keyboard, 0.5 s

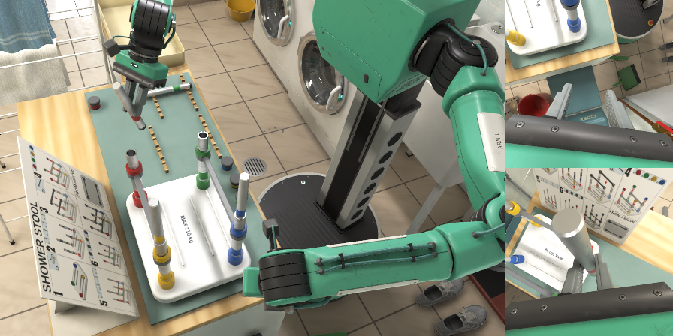R -213 719 727, -23 89 -40, -86 0 51, 18. L 102 808 346, 1 95 32, 100 0 -2, 50. Base. Camera 1906, 7 78 62, 100 -8 0

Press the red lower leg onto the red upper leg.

R> a5 f9 s41 k14 q7 j7 x18
